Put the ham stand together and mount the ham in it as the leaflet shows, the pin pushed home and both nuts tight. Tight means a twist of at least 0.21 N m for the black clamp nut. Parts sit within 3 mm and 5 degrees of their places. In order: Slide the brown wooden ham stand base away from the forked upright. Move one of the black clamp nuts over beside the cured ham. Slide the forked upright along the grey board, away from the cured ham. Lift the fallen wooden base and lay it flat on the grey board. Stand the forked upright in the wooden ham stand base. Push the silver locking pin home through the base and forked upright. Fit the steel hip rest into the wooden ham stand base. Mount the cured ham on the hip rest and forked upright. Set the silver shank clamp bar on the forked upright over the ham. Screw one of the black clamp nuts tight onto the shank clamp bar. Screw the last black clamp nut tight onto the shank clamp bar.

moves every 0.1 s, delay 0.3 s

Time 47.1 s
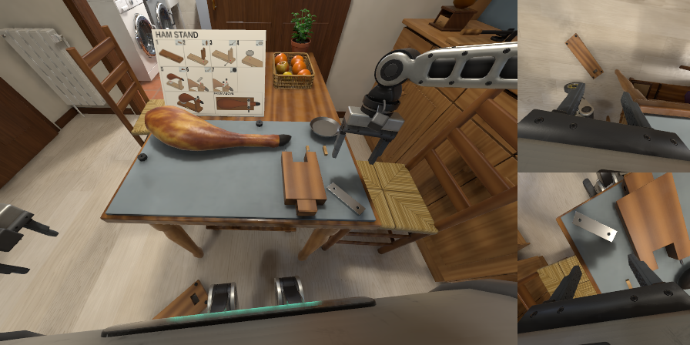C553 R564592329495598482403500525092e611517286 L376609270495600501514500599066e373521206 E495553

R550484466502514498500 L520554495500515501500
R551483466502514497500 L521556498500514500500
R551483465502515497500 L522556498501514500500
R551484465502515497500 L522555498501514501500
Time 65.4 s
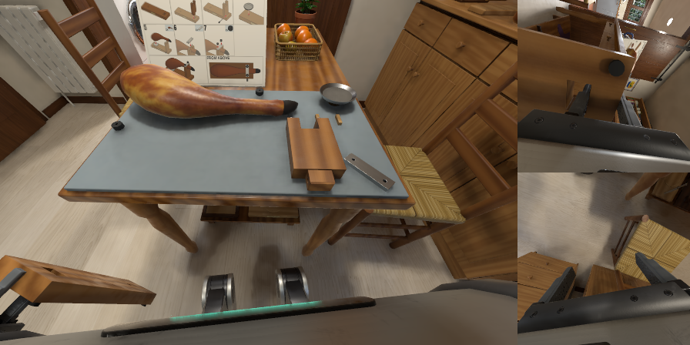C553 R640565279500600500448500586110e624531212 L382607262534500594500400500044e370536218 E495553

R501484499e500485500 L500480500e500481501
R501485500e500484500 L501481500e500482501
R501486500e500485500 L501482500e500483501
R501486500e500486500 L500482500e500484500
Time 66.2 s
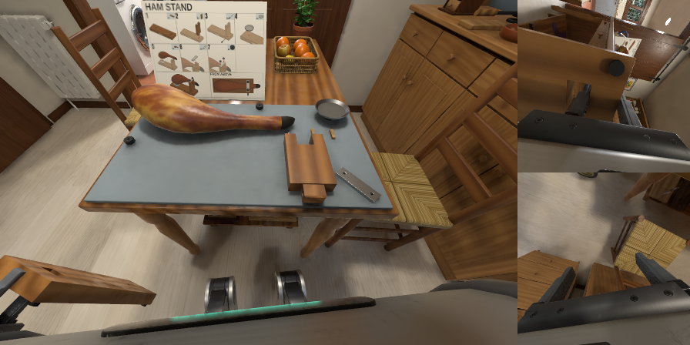C553 R640564279500600500448500586110e624531212 L382606262534500594499400500044e370536219 E495553

R501484499e500483499 L501480500e500481501
R501485500e500484500 L500481500e500483500
R501485500e500484500 L500481500e500483500
R501484500e500484500 L501481500e500482501
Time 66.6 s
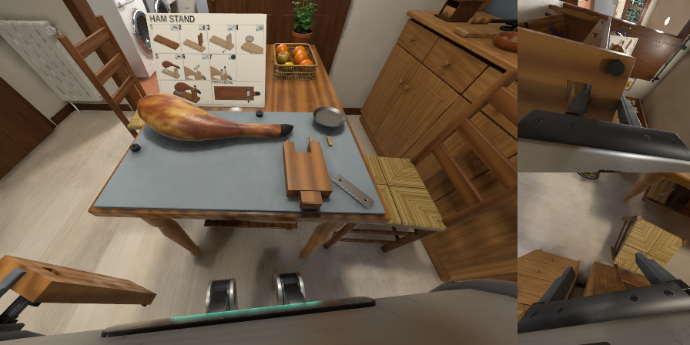C553 R640565279500600500448500586110e624531212 L382606262534500594499400500044e370536218 E495553

R501485500e500485500 L501481500e500482501
R500485500e500484500 L500481500e500482501
R500485500e500484500 L500481500e500483500
R501484499e500484500 L500481500e500482500
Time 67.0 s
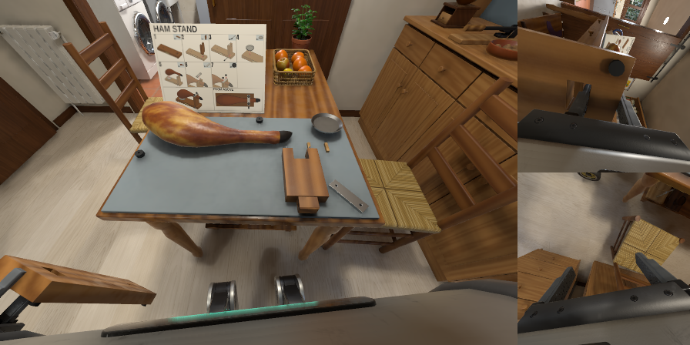C553 R640565279500600500448500586110e624531212 L382606262534500594500400500044e370536218 E495553

R501484499e500484500 L501481500e500482500
R501486500e500484499 L501482500e500483500
R501489500e499485499 L501485500e501486498
R501493500e499487499 L501489500e501490497
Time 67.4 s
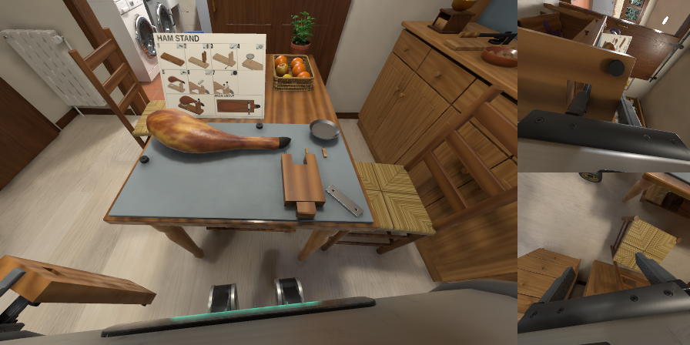C553 R640565279500600500448500586110e624531212 L382607262534500594500400500044e370536218 E495553

R501496500e500493499 L500493500e501493499
L500495500
hold
hold
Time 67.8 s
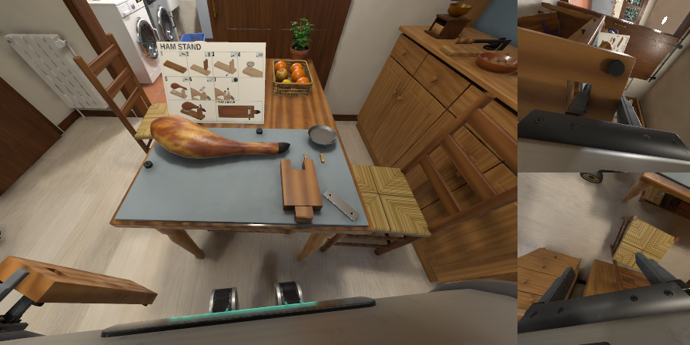C553 R640566279500600500449500586110e624530211 L382608262534500594499400500044e371537217 E495553

hold
B497500500
B487500500
B471500500
B458500500
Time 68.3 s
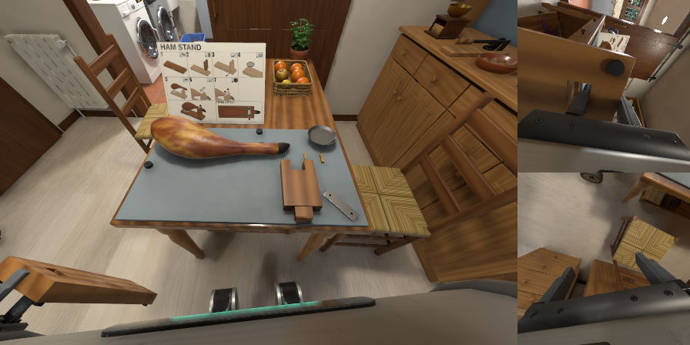C553 R640566279500600500448500586110e624530211 L382608262534500594499400500044e371537217 E495553

B451500500
B453500500
B463500499
B478500499
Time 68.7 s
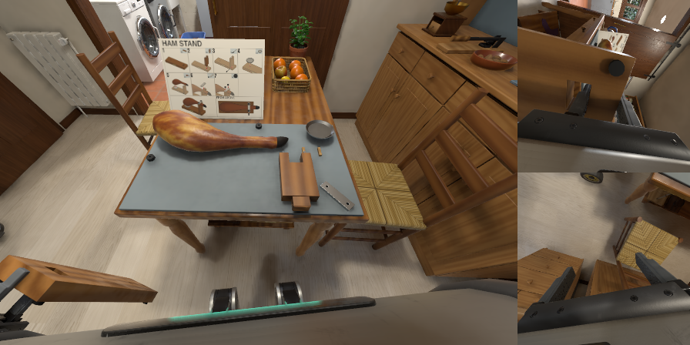C553 R640566279500600500448500586110e624530211 L382608262534499594500400499044e371537217 E495553

hold
hold
hold
hold
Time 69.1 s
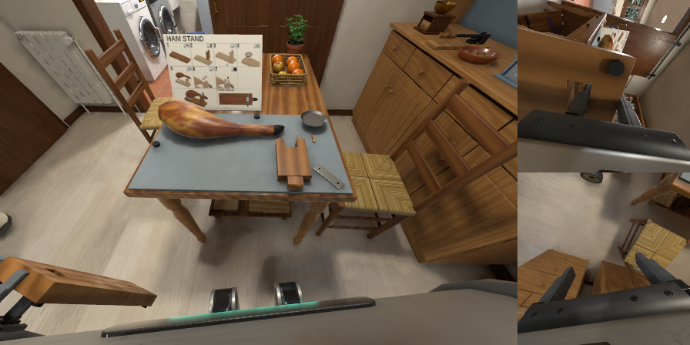C553 R640566279500600500449500586110e624530212 L382608262534500594499400501044e371536218 E495553

hold
hold
hold
L499492503
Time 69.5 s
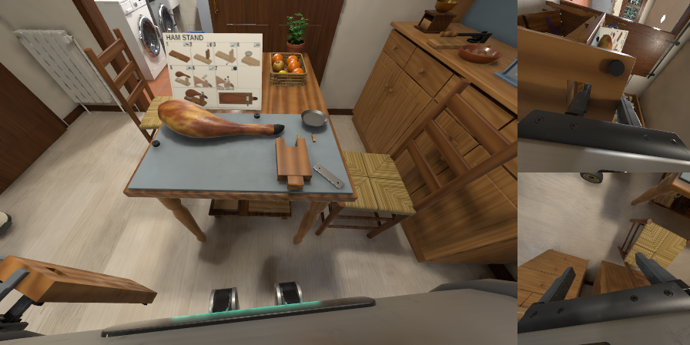C553 R640566279500600500448500586110e624530211 L382608262534499594500400499044e371537217 E495553

L498484508501499500500
L495473516
L493464522502498500500
L492458525
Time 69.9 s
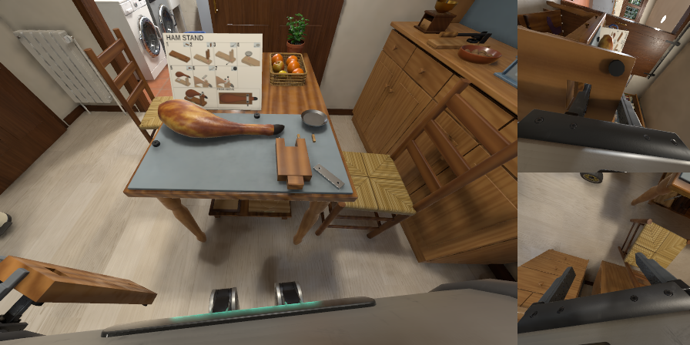C553 R640566279500600500448500586110e624530211 L382608262534500594499400500044e371536218 E495553

L492456526502498500500
L492455526502498500500
L492455526502498500500
L491455526502498499500
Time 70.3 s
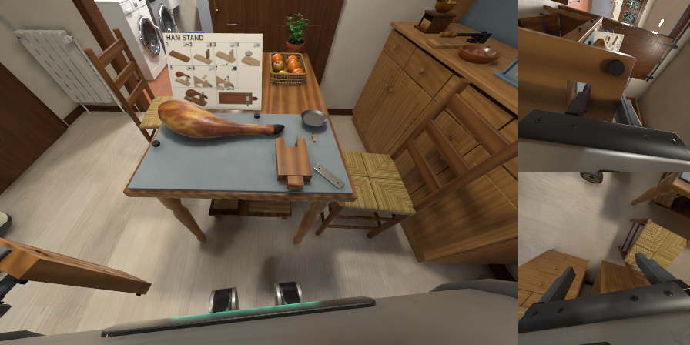C553 R640566279500600500448500586110e624530211 L379595271532500595500400501044e370523227 E495553

L491455526502497500500
L492456526e517466517
L492456526502498501500e519467514
L493455526502497500500e519466500
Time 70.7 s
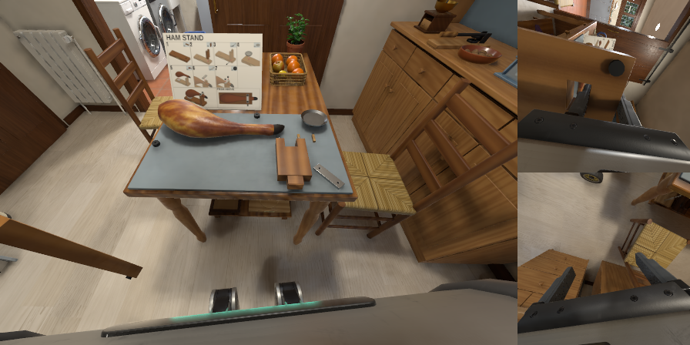C553 R640566279500600500448500586110e624530211 L374577282528501596499400501044e374506238 E495553

L493454524502497500500e520467494
L495453521502497500500e520468490
L497453520502496500500e520469479
L499451518502496500500e520471468
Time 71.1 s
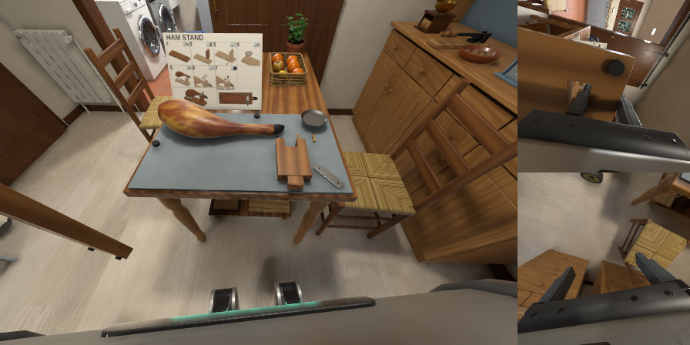C553 R640566279500600500448500586110e624530211 L371559294524501597499400501044e382490242 E495553

L501450516503496501500e520476462
L502449515503496501500e519480460
L503449515503495500500e517486460
L504453517503495500500e514491466
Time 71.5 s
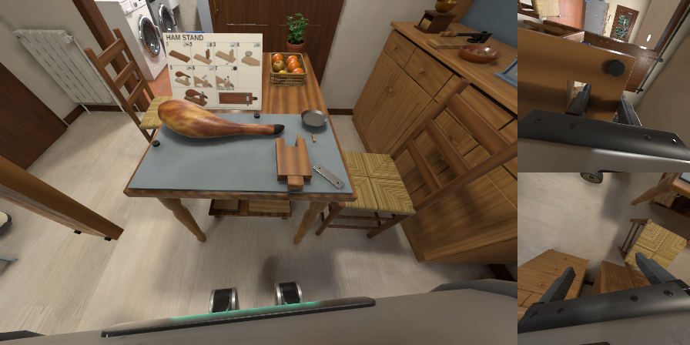C553 R640566279500600500448500586110e624530211 L369540303519501598499400502044e392477235 E495553

L505458520503496501500e508498472
L507466526503497501500e499504478
L510474531503497501500e491510485
L512483537503497501500e479519492
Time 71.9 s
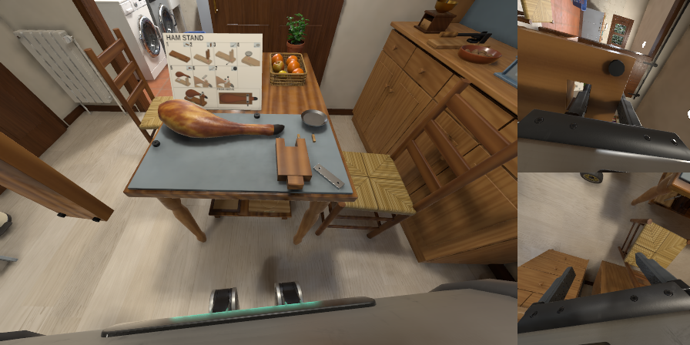C553 R640566279500600500448500586110e624530211 L369521310512502599499400502044e400469220 E495553

L514490541502497501500e470527498
L515494544501498502500e470527510
L517496545501499502500e480516526
L518496545501498502500e493503539
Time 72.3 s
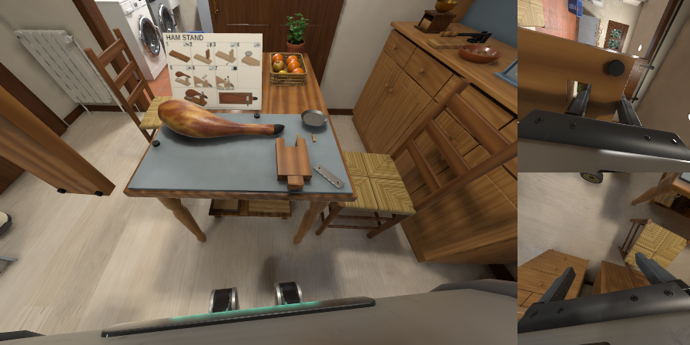C553 R640566279500600500448500586110e624530211 L373511324507500600501400500044e397473213 E495553

L518496546501498502500e499499543
L517497544500498502500e502500542
L515497540500498502500e503502537
L512496529500499502500e504501528
